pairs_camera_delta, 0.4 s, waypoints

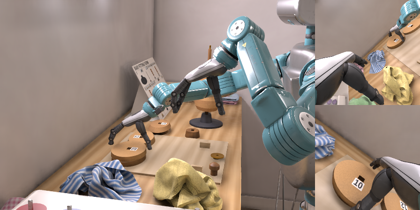R -98 147 1335, -9 99 7, -98 -10 18, 96, tips 15 -25 116, 21 118 116, 4 119 118. L 107 10 969, -2 97 24, 98 7 -21, 96, tips 15 12 123, 21 -106 124, 4 -106 125. Base. Camera 1289, 2 -97 -24

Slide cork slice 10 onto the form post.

R: position x=+0 y=+12 z=+3 thumb thumb_x=+0 thumb_y=+0 thumb_z=+0 index index_x=+1 index_y=+0 index_z=+0 middle middle_x=+0 middle_y=+0 middle_z=+0 | L: position x=+0 y=+0 z=+0 | base forward=+0 left=-1 turn_left=+0.0
